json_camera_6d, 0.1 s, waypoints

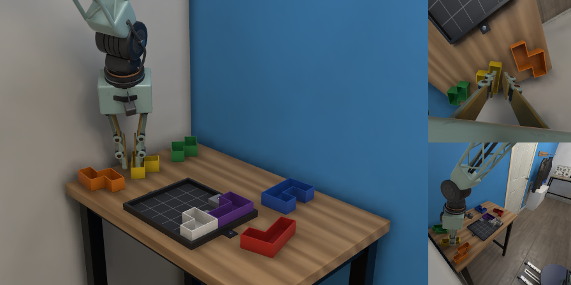R -209 40 1404, -3 79 62, -99 4 -11, 19. Camera 607, 0 -93 -37
{"arm": {"position": [-0.209, 0.040, 1.404], "rotation": [0.108, 0.617, -0.779, -0.994, 0.041, -0.106], "gripper": 0.019}}

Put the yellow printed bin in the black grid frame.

{"arm": {"position": [-0.209, 0.040, 1.403], "rotation": [0.098, 0.619, -0.779, -0.995, 0.036, -0.096], "gripper": 0.019}}
